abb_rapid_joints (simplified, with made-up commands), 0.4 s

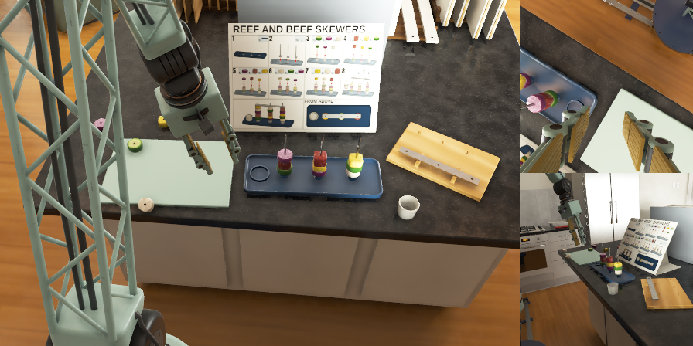R joints 3 17 139 -35 18 7, 544 -84 161, 15 -18 -97, -38 89 -23, 53. Torso joints 163. Camera -220 -251 1018, 65 6 -76, 9 -100 -1
MoveAbsJ [2.6,16.8,139.1,-35.2,17.9,6.8], v10, fine, tool0;
g_MoveTo 52.8;
Set_torso [163.0];

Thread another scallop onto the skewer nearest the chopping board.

MoveAbsJ [-9.5,17.9,143.6,-51.3,16.4,30.6], v300, fine, tool0;
